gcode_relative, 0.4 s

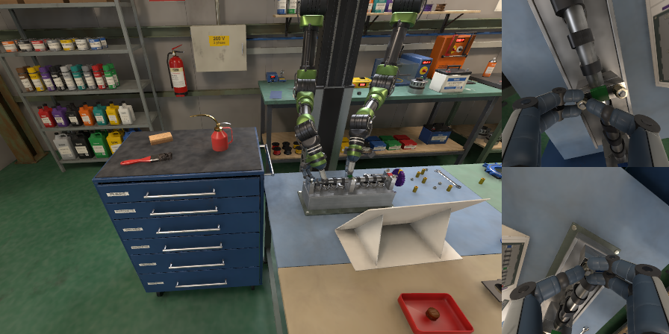R 540 -266 153, 0 0 -100, -82 -58 0, 2, tips 0 -10 128, 12 11 129, -12 8 131. L 491 -84 153, -1 0 -100, 91 -41 -1, 3, tips 0 9 129, 12 -10 131, -12 -12 131. Base. Camera 1370 -577 802, -83 4 -56, 6 100 -2

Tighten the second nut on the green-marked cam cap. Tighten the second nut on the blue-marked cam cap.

T1 G91 G1 X-0.4 Y0.1 Z1.9 A-0.1 B0.2 C16.8 S3.9
T1 M100 (thumb) 0.0 -9.1 4.3
T1 M100 (index) 0.0 7.1 2.3
T1 M100 (middle) 0.0 6.2 2.4
T2 G91 G1 X1.4 Y0.2 Z2.7 A0.4 B-0.2 C16.2 S5.6
T2 M100 (thumb) 0.0 10.8 5.6
T2 M100 (index) 0.0 -10.3 5.2
T2 M100 (middle) 0.0 -10.0 4.2
